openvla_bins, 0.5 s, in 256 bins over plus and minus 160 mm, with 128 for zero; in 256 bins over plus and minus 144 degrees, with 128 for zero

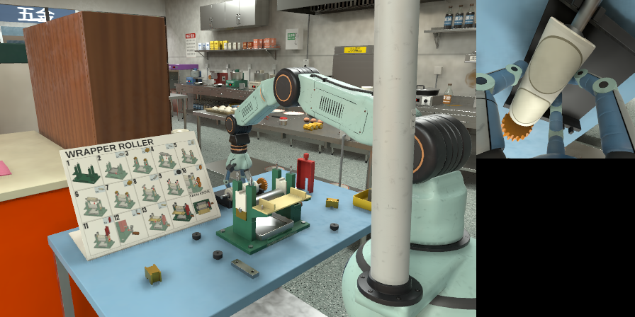R 4 119 1313, 1 96 28, -65 -20 73, 42, tips 0 -47 147, 17 11 147, -17 11 147. Base. Camera 501, 0 -96 -27

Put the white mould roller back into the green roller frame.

128 128 128 128 128 128 37 128 128 128 123 125 128 133 125 128 128 128 128
